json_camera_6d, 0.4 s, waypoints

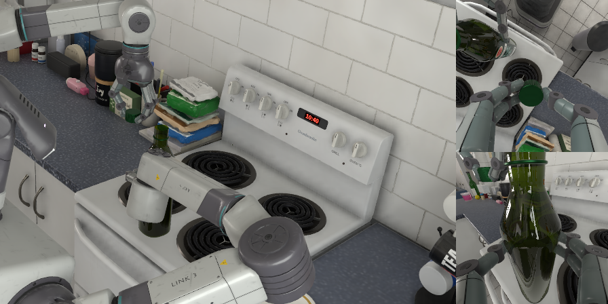R -160 51 1523, -2 -19 98, 99 10 4, 67, tips 0 -43 145, 12 41 146, -12 41 146. L -226 -91 1569, -11 87 47, -94 -25 24, 25, tips 0 22 144, 12 -20 146, -12 -21 146. Camera 964, 11 -87 -47
{"right": {"position": [-0.160, 0.051, 1.523], "rotation": [0.109, -0.976, -0.188, 0.994, 0.104, 0.036], "gripper": 0.067, "thumb": [0.000, -0.043, 0.145], "index": [0.012, 0.041, 0.146], "middle": [-0.012, 0.041, 0.146]}, "left": {"position": [-0.226, -0.091, 1.569], "rotation": [-0.329, 0.415, -0.848, -0.938, -0.250, 0.241], "gripper": 0.025, "thumb": [0.000, 0.022, 0.144], "index": [0.012, -0.020, 0.146], "middle": [-0.012, -0.021, 0.146]}}

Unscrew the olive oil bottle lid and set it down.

{"right": {"position": [-0.158, 0.043, 1.518], "rotation": [0.112, -0.978, -0.177, 0.994, 0.107, 0.037], "gripper": 0.052, "thumb": [0.000, -0.008, 0.136], "index": [0.012, 0.013, 0.140], "middle": [-0.012, 0.013, 0.140]}, "left": {"position": [-0.282, -0.061, 1.657], "rotation": [-0.329, 0.416, -0.848, -0.937, -0.253, 0.239], "gripper": 0.011, "thumb": [0.000, -0.008, 0.130], "index": [0.012, 0.002, 0.137], "middle": [-0.012, 0.003, 0.136]}}
